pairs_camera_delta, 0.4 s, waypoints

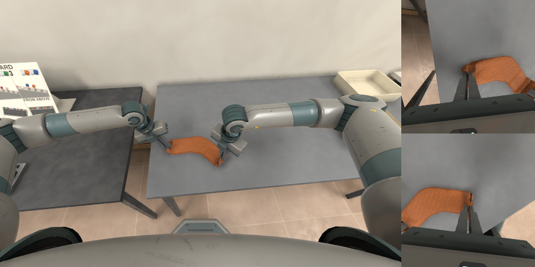R 98 101 692, -2 56 83, 73 57 -37, 5. L -160 62 760, 30 51 81, 93 -34 -14, 5. Base. Head 0 54. Camera 1472, 0 -58 -82

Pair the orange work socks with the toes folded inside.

R: position x=-25 y=-27 z=+1 rotation rx=-1.9 ry=-0.6 rz=-4.7 grip=-3 | L: position x=-3 y=+0 z=-1 rotation rx=+2.0 ry=+7.0 rz=-5.3 grip=-2 | base forward=+0 left=+0 turn_left=+0.0 | head pan=+0.1 tilt=-0.2
